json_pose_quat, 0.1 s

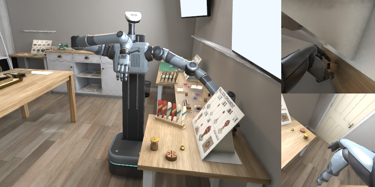R 504 38 324, 0 0 -100, 100 0 0, 96, tips 17 -13 122, 29 106 123, 6 107 125, -18 107 121. L 558 723 33, 33 38 -86, -90 41 -16, 22, tips 17 -19 123, 26 -73 125, 6 -43 74, -13 -40 66. Base. Camera 1653 262 632, -94 -10 -34, -12 99 2
{"right": {"position": [0.504, 0.038, 0.324], "rotation": [0.000, -0.707, -0.707, 0.000], "gripper": 0.096, "thumb": [0.017, -0.013, 0.122], "index": [0.029, 0.106, 0.123], "middle": [0.006, 0.107, 0.125], "ring": [-0.018, 0.107, 0.121]}, "left": {"position": [0.558, 0.723, 0.033], "rotation": [0.251, -0.541, 0.800, 0.071], "gripper": 0.022, "thumb": [0.017, -0.019, 0.123], "index": [0.026, -0.073, 0.125], "middle": [0.006, -0.043, 0.074], "ring": [-0.013, -0.040, 0.066]}, "base": [0.000, 0.000, 0.000]}

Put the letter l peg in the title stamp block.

{"left": {"gripper": 0.016, "thumb": [0.017, -0.023, 0.123], "index": [0.025, -0.068, 0.125], "middle": [0.006, -0.043, 0.075], "ring": [-0.013, -0.040, 0.067]}}
